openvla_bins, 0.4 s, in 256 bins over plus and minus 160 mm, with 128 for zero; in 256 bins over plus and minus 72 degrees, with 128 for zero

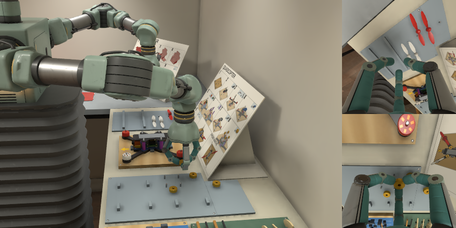R 36 156 1056, -1 93 37, 93 15 -34, 17, tips 0 -16 131, 15 8 131, -15 8 131. L -94 -105 1464, -1 93 37, 100 -1 7, 25, tips 0 21 147, 18 -10 147, -18 -10 146. Base. Camera 572, 2 -93 -37

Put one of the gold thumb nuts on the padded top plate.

78 93 174 129 72 106 5 128 128 128 128 128 128 128 128 128 128 128 128 128 128 128 46 128 128 128 128 128 128 128 128 128 128 128 128
